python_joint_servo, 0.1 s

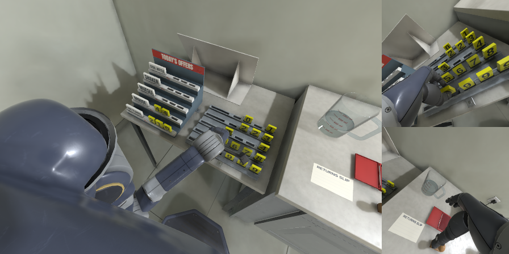R joints 60 69 -48 98 56 -97 17, 516 -339 1119, 0 0 -100, 100 0 0, 96, tips 15 -12 123, 21 106 124, 4 106 125, -13 107 122, -28 104 102. L joints -21 -3 -5 116 -19 -78 28, 415 103 873, 4 0 -100, -100 -9 -4, 0, tips 15 -37 124, 16 -57 126, 7 -43 68, -10 -40 60, -21 -40 55. Torso joints 620. Base. Head 32 56. Camera 93 37 1470, 48 30 -83, 53 -85 0
right.servo_j([1.039, 1.206, -0.839, 1.717, 0.976, -1.694, 0.295])
right.gripper.move(0.096)
right.move_thumb(0.015, -0.012, 0.123)
right.move_index(0.021, 0.106, 0.124)
right.move_middle(0.004, 0.106, 0.125)
right.move_ring(-0.013, 0.107, 0.122)
right.move_little(-0.028, 0.104, 0.102)
left.servo_j([-0.363, -0.050, -0.083, 2.017, -0.338, -1.365, 0.497])
left.gripper.move(0.000)
left.move_thumb(0.015, -0.037, 0.124)
left.move_index(0.016, -0.057, 0.126)
left.move_middle(0.007, -0.043, 0.068)
left.move_ring(-0.010, -0.040, 0.060)
left.move_little(-0.021, -0.040, 0.055)
torso.move(0.620)
base.move(0.000, 0.000, 0.000)
head.move(0.561, 0.970)

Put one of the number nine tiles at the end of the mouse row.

left.servo_j([-0.309, -0.031, -0.029, 2.082, -0.269, -1.418, 0.379])
left.move_thumb(0.016, -0.048, 0.121)
left.move_index(0.018, -0.045, 0.122)
left.move_middle(0.007, -0.043, 0.066)
left.move_ring(-0.010, -0.040, 0.059)
left.move_little(-0.021, -0.041, 0.053)
head.move(0.559, 0.970)
